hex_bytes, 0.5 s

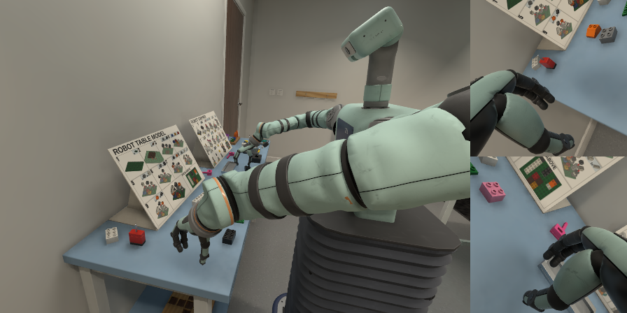R 62 408 1052, 0 100 -1, -100 0 -5, 46, tips 13 10 104, 17 69 105, 3 68 105. L -74 350 368, 0 100 1, 79 1 -61, 46, tips 13 -10 104, 18 -68 105, 4 -69 105. Base. Camera 483, 2 33 94, 100 -5 0

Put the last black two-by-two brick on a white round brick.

43F66D88E8037E87506DF8008008008008008008008008008008008008008008006CB800800800800800800800800800800800800
